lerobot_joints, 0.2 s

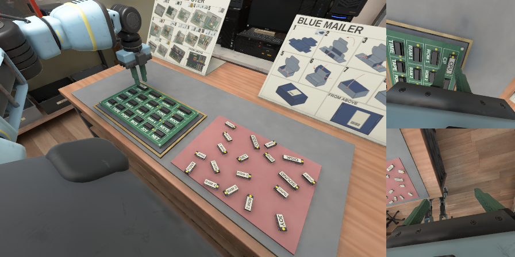R joints 152 57 -86 102 -65 115 -128, 436 -317 284, 0 0 -100, 0 -100 0, 110. L joints 140 69 -113 71 98 -89 90, 517 586 66, 0 1 -100, 100 0 0, 24. Torso joints 369. Base. Head 39 46. Camera 190 51 410, 53 44 -73, 63 -77 0
{"right_j1.pos": 151.6, "right_j2.pos": 56.9, "right_j3.pos": -86.2, "right_j4.pos": 102.4, "right_j5.pos": -64.7, "right_j6.pos": 115.1, "right_j7.pos": -128.1, "right_grip.pos": 100, "left_j1.pos": 140.1, "left_j2.pos": 69.2, "left_j3.pos": -113.1, "left_j4.pos": 70.6, "left_j5.pos": 97.5, "left_j6.pos": -88.6, "left_j7.pos": 89.7, "left_grip.pos": 22, "t1.pos": 368.6, "forward.pos": 0.0, "left.pos": 0.0, "turn_left.pos": 0.0, "pan.pos": 39.3, "tilt.pos": 46.5}

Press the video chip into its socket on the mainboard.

{"right_j1.pos": 151.5, "right_j2.pos": 56.9, "right_j3.pos": -86.2, "right_j4.pos": 102.4, "right_j5.pos": -64.7, "right_j6.pos": 115.1, "right_j7.pos": -128.2, "right_grip.pos": 100, "left_j1.pos": 141.0, "left_j2.pos": 69.0, "left_j3.pos": -111.9, "left_j4.pos": 74.8, "left_j5.pos": 97.2, "left_j6.pos": -90.1, "left_j7.pos": 91.6, "left_grip.pos": 22, "t1.pos": 368.6, "forward.pos": 0.0, "left.pos": 0.0, "turn_left.pos": 0.0, "pan.pos": 39.2, "tilt.pos": 46.4}
